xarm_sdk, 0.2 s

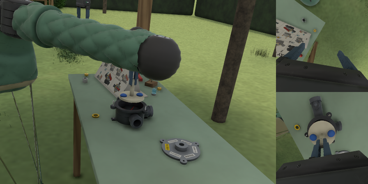R 527 -324 189, 0 0 -100, 95 -32 0, 10. L 643 410 377, 0 0 -100, 0 100 0, 110. Base. Camera -203 -1248 596, 60 72 -36, 79 -61 9
right.set_servo_cartesian([527.1, -324.3, 189.2, 180.0, -0.1, 71.3])
right.set_gripper_position(76)
left.set_servo_cartesian([642.8, 410.2, 376.8, -180.0, -0.1, -180.0])
left.set_gripper_position(850)
base.move(0.0, 0.0, 0.0)

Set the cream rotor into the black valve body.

right.set_servo_cartesian([526.5, -323.6, 180.1, 180.0, -0.1, 70.7])
right.set_gripper_position(0)
left.set_servo_cartesian([642.3, 410.2, 377.1, -179.9, -0.1, -180.0])
base.move(0.0, 0.1, 0.0)
